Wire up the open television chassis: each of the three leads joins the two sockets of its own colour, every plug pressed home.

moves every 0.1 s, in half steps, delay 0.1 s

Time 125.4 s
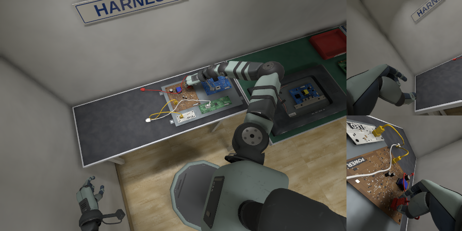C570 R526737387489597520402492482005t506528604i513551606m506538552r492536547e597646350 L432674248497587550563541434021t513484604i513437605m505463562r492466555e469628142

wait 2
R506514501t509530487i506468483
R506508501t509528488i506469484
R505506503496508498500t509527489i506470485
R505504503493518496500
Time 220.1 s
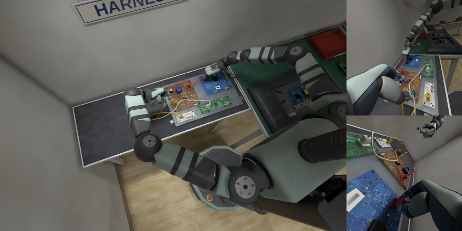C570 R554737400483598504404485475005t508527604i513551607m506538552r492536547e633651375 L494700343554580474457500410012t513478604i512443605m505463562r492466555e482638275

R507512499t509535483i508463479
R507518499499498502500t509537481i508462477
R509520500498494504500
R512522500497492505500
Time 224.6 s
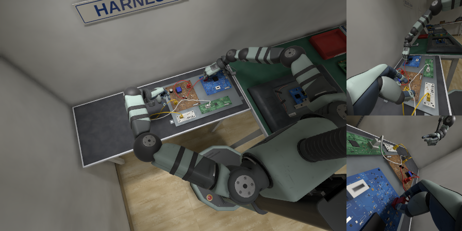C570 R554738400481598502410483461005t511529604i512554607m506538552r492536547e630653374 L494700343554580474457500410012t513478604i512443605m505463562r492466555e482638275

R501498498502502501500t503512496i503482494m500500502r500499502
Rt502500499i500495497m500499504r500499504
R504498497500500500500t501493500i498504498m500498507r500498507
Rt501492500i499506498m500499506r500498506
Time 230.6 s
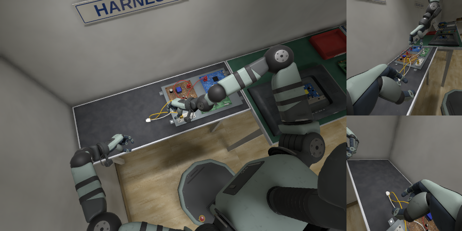C570 R501699326470591471430499571021t512516604i513563605m505537562r492534556e589621346 L453700287559580486476500403013t513478604i512443605m505463562r492466555e456638218

hold
R487524502494510511500
R470546500490520522500
R463560501488526526500
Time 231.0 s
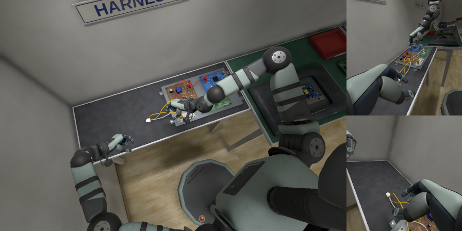C570 R499703326464588470433498575021t512516604i513563605m505537562r492534556e588623346 L453700287559580486476500403013t513478604i512443605m505463562r492466555e456638218

R463558501489526524500
R466556500489528524500
R469552499489528524500
R473538499490530522500
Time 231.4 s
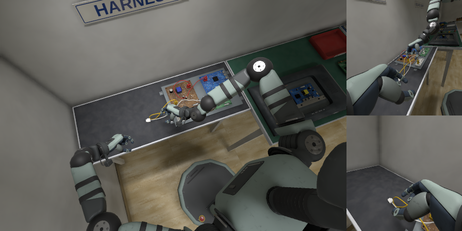C570 R490714326444578473450494587021t512516604i513563605m505537562r492534556e582637347 L453700287559580485476500403013t513478604i512443605m505463562r492466555e456638218

R474524497490530522500
R472524496491530520500
R474534497492530519500
R481554497491526516500
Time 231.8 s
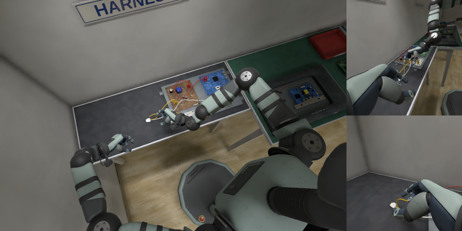C570 R483721326428567482471495596021t512516604i513563605m505537562r492534556e575649344 L453700287559580486476500403013t513478604i512443605m505463562r492466555e456638218

R488568498493518512500
R496548498499510506500
R501518498
hold
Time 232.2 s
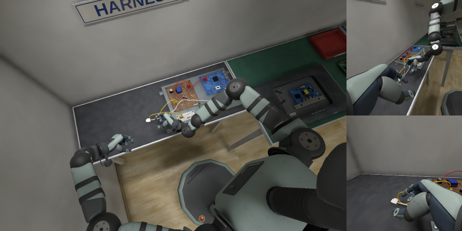C570 R480731326422561489483496598021t512516604i513563605m505537562r492534556e569659339 L453700287559580486476500403013t513478604i512443605m505463562r492466555e456638218

hold
hold
R502498501
hold
hold
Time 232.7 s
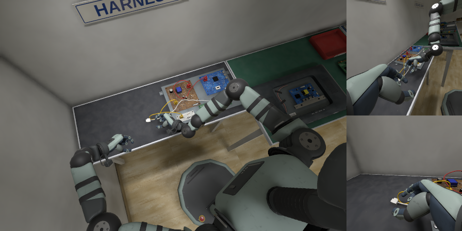C570 R480731326422561489483496598021t512516604i513563605m505537562r492534556e568660339 L453700287559580486476500403013t513478604i512443605m505463562r492466555e456638218

R485518490496500500500
R466538484491498500500
R456548485489498499500
R455542498492498498500
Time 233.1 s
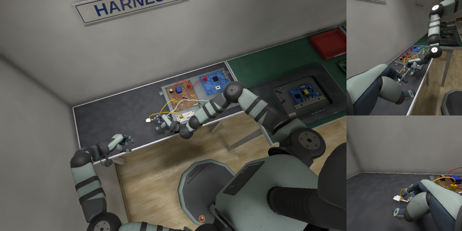C570 R477735324422561487482499598021t512516604i513563605m505537562r492534556e566663336 L453700287559580486476500403013t513478604i512443605m505463562r492466555e456638218

R469530515494500499500
R484514530
R493504537
R498502538
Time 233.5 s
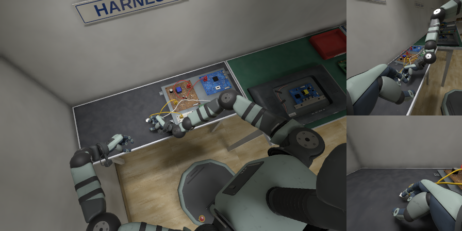C570 R469742326423561483482504598021t512516604i513563605m505537562r492534556e562668331 L453700287559580486476500403013t513478604i512443605m505463562r492466555e456638218

R501500537
R501500532
R501498519
hold
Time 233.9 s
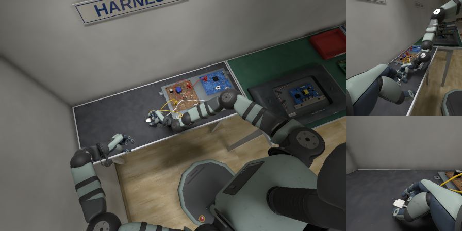C570 R468743334423561483482504598021t512516604i513563605m505537562r492534556e563668332 L453700287559580486476500403013t513478604i512443605m505463562r492466555e456638218

hold
hold
R506500501501502498500t500502500i500499500
R508502502501504498500t500506499i500494499m500500499r500500498
Rt500500501i500499500m501500500r500500499
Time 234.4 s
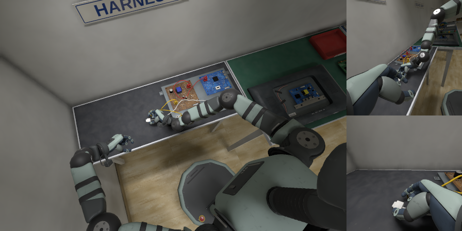C570 R468743335423562484482503598021t512517604i513563605m505537562r492534556e563668332 L453700287559580486476500403013t513478604i512443605m505463562r492466555e456638218

Rt500498500m501500500
Rm500500501r500500501
hold
Rm499500500
